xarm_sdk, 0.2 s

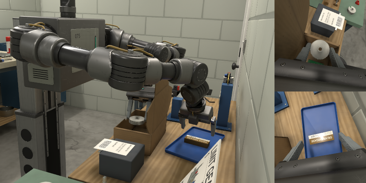R 620 19 74, 8 49 -87, 99 -16 0, 108. L 405 -87 124, 8 -64 -76, -99 -12 0, 57. Base. Camera 708 -949 482, -32 91 -27, 94 35 4
right.set_servo_cartesian([619.9, 19.2, 74.3, -179.8, -29.9, 80.8])
right.set_gripper_position(832)
left.set_servo_cartesian([404.9, -87.0, 123.7, 179.9, -40.2, -82.8])
left.set_gripper_position(437)
base.move(0.0, 0.0, 0.0)

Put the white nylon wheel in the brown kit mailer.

right.set_servo_cartesian([620.1, 22.9, 56.8, -179.8, -29.8, 80.8])
left.set_servo_cartesian([405.2, -87.1, 87.5, 179.9, -40.1, -82.8])
left.set_gripper_position(410)
base.move(-0.1, 0.0, 0.0)
